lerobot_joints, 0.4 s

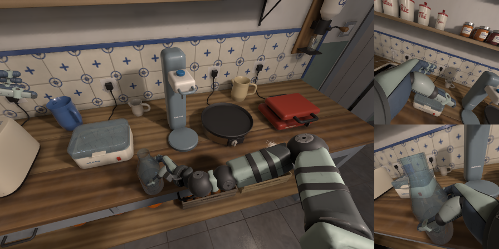R joints 83 41 64 126 -13 46 -27, 463 30 110, 16 87 -48, 98 -18 1, 78, tips 13 -10 103, 17 84 106, 4 78 105, -10 78 102. L joints 157 68 74 122 63 3 30, 484 217 465, 52 -73 -44, -82 -57 -2, 81, tips 13 10 103, 18 -89 104, 3 -89 105, -11 -90 102. Torso joints 752. Camera 134 -20 629, 70 -18 -69, -25 -97 0
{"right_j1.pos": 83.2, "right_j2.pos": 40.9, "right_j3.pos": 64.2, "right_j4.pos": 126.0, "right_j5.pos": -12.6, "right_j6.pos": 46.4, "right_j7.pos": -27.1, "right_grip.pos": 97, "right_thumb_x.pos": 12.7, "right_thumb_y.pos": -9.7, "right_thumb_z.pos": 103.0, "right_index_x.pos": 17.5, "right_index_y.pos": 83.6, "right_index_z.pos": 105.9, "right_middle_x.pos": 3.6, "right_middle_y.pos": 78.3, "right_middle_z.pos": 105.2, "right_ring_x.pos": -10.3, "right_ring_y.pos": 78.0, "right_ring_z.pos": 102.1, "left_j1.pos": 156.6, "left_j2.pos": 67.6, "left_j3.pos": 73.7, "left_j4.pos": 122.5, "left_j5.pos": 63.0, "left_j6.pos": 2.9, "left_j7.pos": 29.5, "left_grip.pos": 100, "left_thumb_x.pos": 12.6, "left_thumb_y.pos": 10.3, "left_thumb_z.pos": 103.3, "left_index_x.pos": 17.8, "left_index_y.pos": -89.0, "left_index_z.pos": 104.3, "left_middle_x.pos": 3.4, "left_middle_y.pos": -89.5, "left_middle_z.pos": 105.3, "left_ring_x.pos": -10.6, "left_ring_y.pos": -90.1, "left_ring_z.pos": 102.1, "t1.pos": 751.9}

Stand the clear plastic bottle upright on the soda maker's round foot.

{"right_j1.pos": 88.6, "right_j2.pos": 41.6, "right_j3.pos": 66.4, "right_j4.pos": 128.7, "right_j5.pos": -3.1, "right_j6.pos": 48.5, "right_j7.pos": -17.6, "right_grip.pos": 78, "right_thumb_x.pos": 12.9, "right_thumb_y.pos": 6.4, "right_thumb_z.pos": 105.9, "right_index_x.pos": 17.4, "right_index_y.pos": 76.8, "right_index_z.pos": 107.3, "right_middle_x.pos": 3.6, "right_middle_y.pos": 73.7, "right_middle_z.pos": 105.1, "right_ring_x.pos": -10.3, "right_ring_y.pos": 77.4, "right_ring_z.pos": 102.1, "left_j1.pos": 156.7, "left_j2.pos": 67.7, "left_j3.pos": 73.7, "left_j4.pos": 122.6, "left_j5.pos": 63.1, "left_j6.pos": 2.9, "left_j7.pos": 29.6, "left_grip.pos": 100, "left_thumb_x.pos": 12.6, "left_thumb_y.pos": 10.3, "left_thumb_z.pos": 103.3, "left_index_x.pos": 17.8, "left_index_y.pos": -89.0, "left_index_z.pos": 104.3, "left_middle_x.pos": 3.4, "left_middle_y.pos": -89.5, "left_middle_z.pos": 105.3, "left_ring_x.pos": -10.6, "left_ring_y.pos": -90.1, "left_ring_z.pos": 102.1, "t1.pos": 751.9}
